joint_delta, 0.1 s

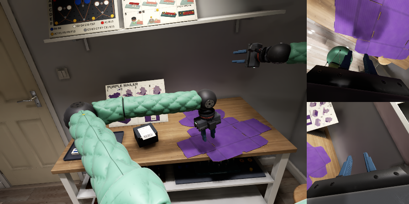R joints 113 47 -106 105 38 -20 -2, 930 -98 424, 78 59 -19, 34 -15 93, 35. L joints 93 44 -95 123 89 -81 101, 639 92 128, 4 -10 -99, 38 -92 11, 35. Torso joints 637. Base. Camera -25 245 675, 88 12 -45, 8 -99 -11

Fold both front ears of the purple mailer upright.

R520496453497634428547500 L496497497498497499501500 B500500500
